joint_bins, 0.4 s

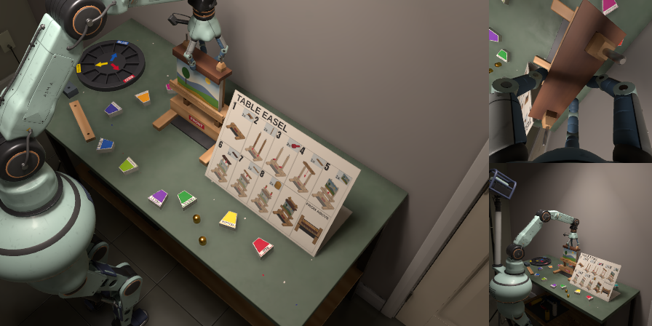R joints 8 33 71 0 75 -7, 563 -76 278, -7 0 -100, 100 0 -7, 58, tips 0 -47 146, 24 21 144, -24 21 145. Torso joints 308. Base. Camera -181 -908 1304, 43 39 -81, 67 -74 0

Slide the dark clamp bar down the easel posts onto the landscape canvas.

128 128 128 128 128 128 174 128 115 128 148 136 129 108 136 129 128 128 128 128
